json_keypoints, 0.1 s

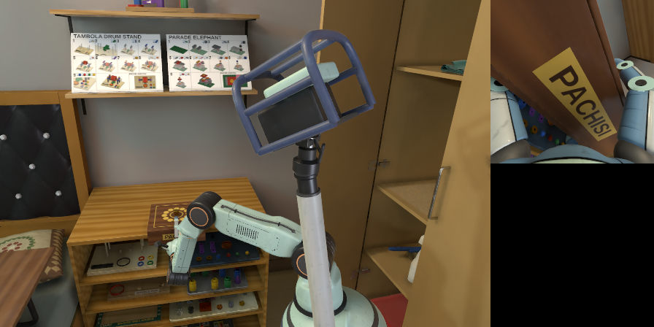R 590 -246 26, 49 -86 17, -80 -35 49, 121, tips 0 -70 147, 59 34 147, -60 33 147. Base. Camera -113 874 858, 30 -88 -36, -94 -33 1
{"arm": {"points": [531.1, -143.2, 5.5, 645.8, -221.0, -8.6, 533.2, -270.9, 61.0], "thumb": [0.0, -70.1, 146.7], "index": [58.7, 33.9, 147.2], "middle": [-59.7, 33.3, 147.1]}, "base": [0.0, 0.0, 0.000]}

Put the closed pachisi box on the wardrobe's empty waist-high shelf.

{"arm": {"points": [531.0, -143.0, 5.8, 627.2, -229.0, 3.1, 551.5, -262.6, 49.9], "thumb": [0.0, -46.1, 147.7], "index": [29.7, 16.9, 146.2], "middle": [-29.7, 17.3, 147.1]}, "base": [0.0, -0.1, 0.000]}
